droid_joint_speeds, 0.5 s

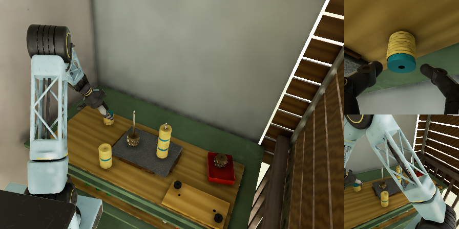R joints -16 36 0 106 -52 40 24, 760 56 89, 29 -44 -85, 83 56 0, 67, tips 0 -46 176, 30 123 158, 0 44 178, -30 124 157. Torso joints 464. Camera -345 -345 1062, 77 3 -64, 13 -98 12

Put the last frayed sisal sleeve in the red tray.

[0.00, -0.20, 0.03, 0.09, 0.12, 0.12, -0.06, 0.54, 0.000, 0.000, 0.000, 0.000, 0.002, -0.002, 0.000, 0.000, 0.000, 0.000, 0.000, 0.000, 0.000]
